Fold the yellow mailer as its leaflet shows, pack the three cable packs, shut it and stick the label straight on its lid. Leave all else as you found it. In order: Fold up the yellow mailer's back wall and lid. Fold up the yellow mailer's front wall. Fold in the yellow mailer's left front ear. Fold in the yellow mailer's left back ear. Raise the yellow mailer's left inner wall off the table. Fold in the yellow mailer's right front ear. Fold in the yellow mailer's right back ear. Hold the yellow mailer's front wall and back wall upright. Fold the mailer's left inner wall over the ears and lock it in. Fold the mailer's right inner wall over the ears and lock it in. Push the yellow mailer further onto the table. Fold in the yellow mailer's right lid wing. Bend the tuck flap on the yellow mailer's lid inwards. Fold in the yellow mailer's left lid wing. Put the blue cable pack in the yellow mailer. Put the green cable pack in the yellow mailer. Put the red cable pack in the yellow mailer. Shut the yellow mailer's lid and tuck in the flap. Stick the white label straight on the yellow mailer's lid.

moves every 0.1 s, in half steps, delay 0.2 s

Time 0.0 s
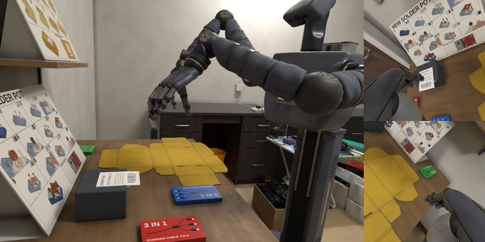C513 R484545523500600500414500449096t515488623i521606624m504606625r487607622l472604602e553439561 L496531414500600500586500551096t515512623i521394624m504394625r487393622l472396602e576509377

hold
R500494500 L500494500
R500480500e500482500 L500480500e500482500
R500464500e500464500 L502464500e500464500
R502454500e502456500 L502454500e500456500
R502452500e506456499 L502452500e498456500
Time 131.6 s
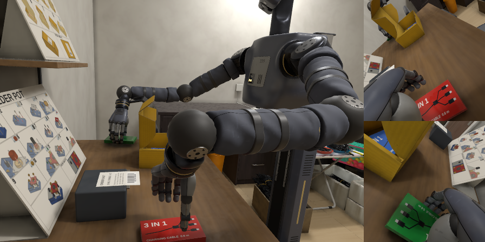C513 R439580509500600500500500400070t515504624i521589625m504590625r487589622l473582611e510531559 L503571360500600501524501403081t515501624i521406626m504405625r488405622l472404607e579520360

R564460530500530500500
R573464532500534498500
R577466531500536498500
R580468527500536500500
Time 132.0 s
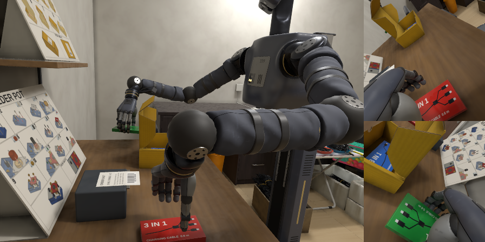C513 R449569514500600501484501401070t515504624i521589625m504590625r487589622l473582611e518536573 L503571360500600501524501403081t515501624i521406626m504405625r488405622l472404607e579520360

R587474521500536500500
R594478515498536499500
R596482509498534499500
R593488495500534498500
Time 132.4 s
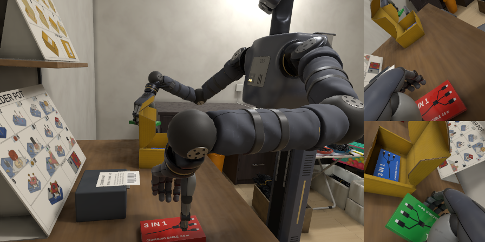C513 R467562520500600501457501410070t515504624i521589625m504590625r487589622l473582611e533538590 L503571360500600501524501403081t515501624i521406626m504405625r488405622l472404607e579520360

R585496476501536498500
R574500458502536500500
R563504442500534500500
R548504433500536498500
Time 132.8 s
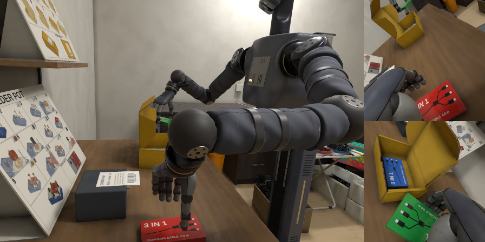C513 R488559519500600500434500425070t515504624i521589625m504590625r487589622l473582611e546540598 L504571360500600501524501403081t515501624i521406626m504405625r488405622l472404607e579520360

R532502427500536498500e482560404
R519500422500536500500e475554391
R513500421500536500500
R506498421500536500500
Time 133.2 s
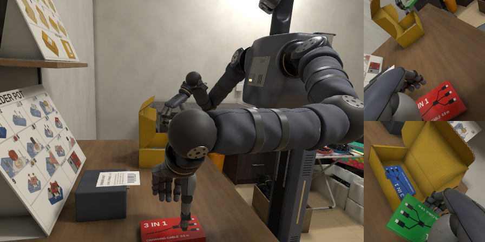C513 R499560505500600500416500445070t515504624i521589625m504590625r487589622l473583611e545551584 L503571360500600500524501403081t515501624i521406626m504405625r488405622l472404607e579519360

R502498419500534500500
R490498422502532500500
R473498426502528500500
R453498429500524502500
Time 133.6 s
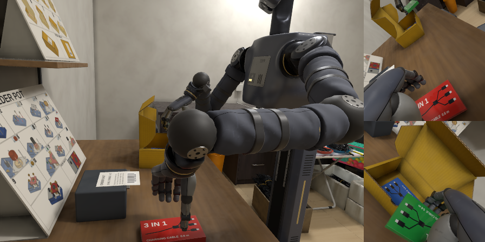C513 R501560487501600500404500470070t515504624i521589625m504590625r487589622l473583611e539559559 L503571360500600500524501403081t515501624i521406626m504405625r488405622l472404607e579519360

R435500431500518502500
R443500449498512500500
R470500478498506500500
hold
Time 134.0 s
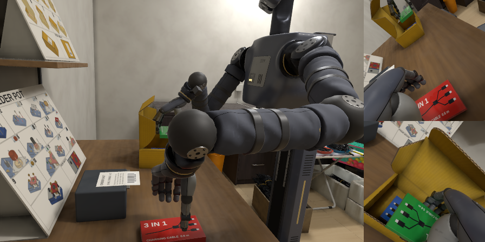C513 R491560471500600501401500489070t515504624i521589625m504590625r487589622l473583611e533556538 L503571360500600500524501403081t515501624i521406626m504405625r488405622l472404607e579519360

hold
hold
hold
R494522499 L498514500t500503500i500497500m500497500r500497500l500497499
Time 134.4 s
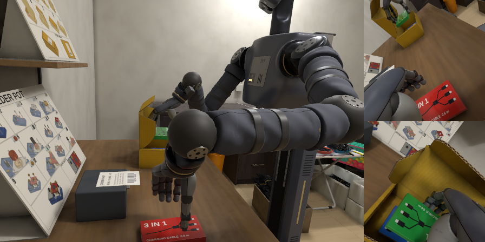C513 R487560468500600500400500492070t515504624i521589625m504590625r487589622l473583611e532555535 L503571360500600501524501403081t515501624i521406626m504405625r488405622l472404607e579519360

R487542499 L499526502
R488552501 L499532504
R492554502e511510520 L499530502
R496550501 L499528502
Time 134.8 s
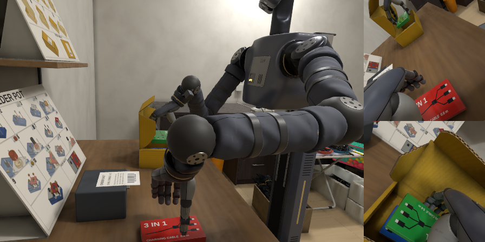C513 R486565468500600500400500492070t515504624i521589625m504590625r487589622l473583611e533556536 L503574360500600501524501403085t515503624i521403626m504403626r488403622l472403606e578520361

R498542500i499494500r501499500l500502498 L500526502
R500534500 L500524500
R500524500 L500520500
R500514500 L500512500
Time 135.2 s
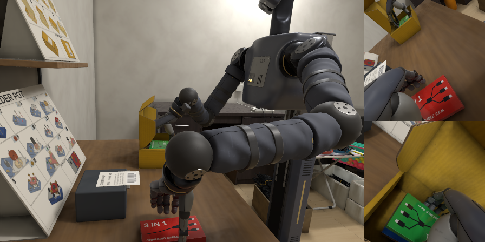C513 R485575468500600500400500492070t515504624i521589625m504590625r487589622l473584611e536559540 L503580360500600501524501403087t515504624i521403626m504402625r488402622l472403606e577523362

hold
hold
hold
hold
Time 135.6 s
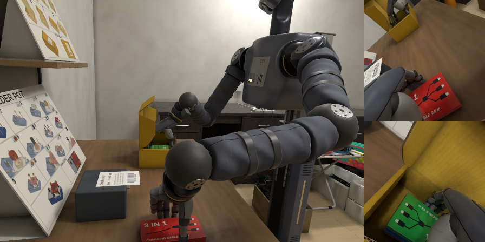C513 R485579468500600500400500492070t515504624i520589625m504590625r488589622l474582611e537559541 L503583360500600501524501403087t515504624i521403626m504402625r488402622l472403606e577524363

hold
R500496500 L500498502
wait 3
Rt500506500i500497500m500499500l499502500 Lt500494500i500504500m500505500r500504500l500505502
Rt500501500i500499500m500499500r500499500l500500501
Rt500498500i500502500m500502500r500502500l500501500 Li500504500r500504500l500505502
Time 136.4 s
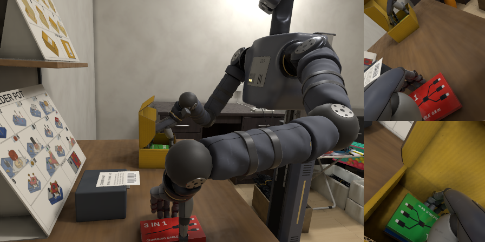C513 R485579468500600500400500492070t515504624i520589625m504590625r488589622l474582611e537559540 L503583361500600501524501403087t515504624i521403626m504402625r488402622l472403606e577524363

Rt500497500i500503500m500503500r500503500l500502499 Lt500495500i500504500m500505500r500504500l500506501
Rt500496500i500504500m500505500r500505500l500504499 Lt500495500m500505500r500504500
Rt500495500i500505500m500506500r500505500l500507498 Lt500495500i500504500m500505500r500504500l499503500
Rt500497500i500503500m500505500r500503500l499510497 Lt500499500i500499500m501500500r500505500l499498499
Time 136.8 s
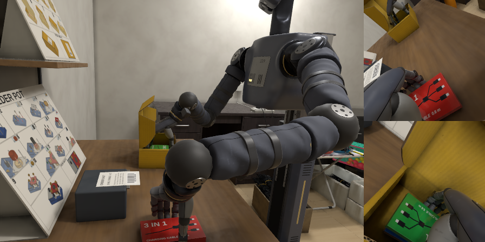C513 R485579468500600500400500492074t515502624i521591625m504591625r488591622l474583611e537559540 L503583361500600501524501403075t515498624i521408626m504408625r488407622l473411609e577524363

Rm500504500l499508497 Lt500495501i500501500m500501500l499495498
Rt500501501l499507497 Lt500489500i500503500r499500500
Rr499500500 Lt500489500m500502499r500501500
Rl499505498 Lm500503500
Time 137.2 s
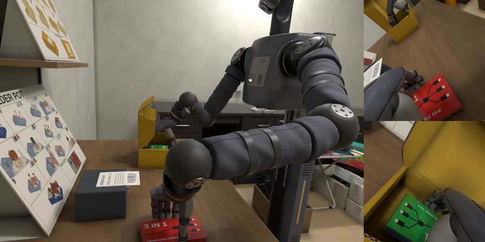C513 R485579468500600500400500492083t515498624i521595625m504596625r488595622l473590609e537559540 L503583361500600501524501403073t516497624i521409626m504409626r488410622l473417611e577524363

Ri500499501l499505498 Lt499492500i500505500
R500478500m501501500
R502438501m501500500
R511416504500498500500m500498500
